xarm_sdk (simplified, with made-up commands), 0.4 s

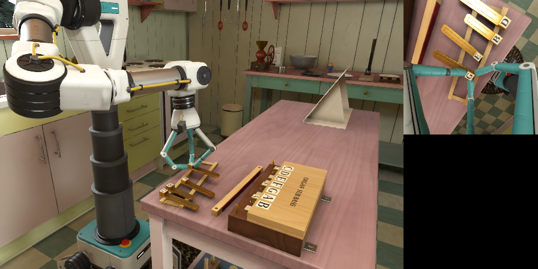R 430 -99 21, 14 -1 -99, -99 10 -14, 19, tips 0 -17 165, 14 8 166, -13 7 166. Base. Camera 804 -779 438, -42 84 -35, 89 45 1
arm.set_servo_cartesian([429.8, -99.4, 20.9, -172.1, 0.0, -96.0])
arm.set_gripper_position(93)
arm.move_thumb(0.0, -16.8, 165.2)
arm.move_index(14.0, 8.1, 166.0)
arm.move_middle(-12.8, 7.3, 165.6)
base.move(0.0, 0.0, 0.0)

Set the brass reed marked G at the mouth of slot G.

arm.set_servo_cartesian([519.4, -138.4, 49.7, -173.3, 0.0, -93.3])
arm.set_gripper_position(18)
arm.move_thumb(0.0, -9.7, 161.1)
arm.move_index(4.5, 3.1, 160.5)
arm.move_middle(-4.3, 2.9, 161.0)
